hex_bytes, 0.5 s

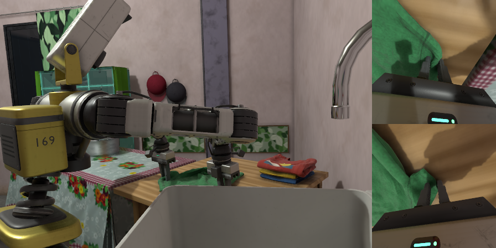R 122 385 1036, 7 100 7, 67 0 -75, 18. L -106 385 1273, 7 100 6, -67 0 75, 19. Base. Camera 400, -1 12 99, 100 5 0

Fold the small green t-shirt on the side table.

8037C980080F7F9801EF17FB7D88117FF8097FAEF8800800800
